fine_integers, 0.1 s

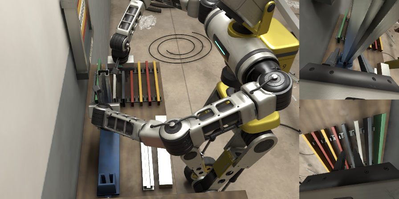R 393 -295 849, -2 -9 -100, 98 -20 0, 24. L 488 -120 880, -16 -78 -61, -98 20 0, 58. Base. Camera 548 744 1790, -18 -67 -72, -97 26 0
39263,-29498,84909,23914,19461,-1059,2404,48832,-11987,87990,14751,-18076,7237,5790,0,0,0

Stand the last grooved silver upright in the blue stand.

39264,-29496,84917,23913,19462,-1059,2404,49043,-10443,89043,14780,-18111,7209,5790,0,1,3
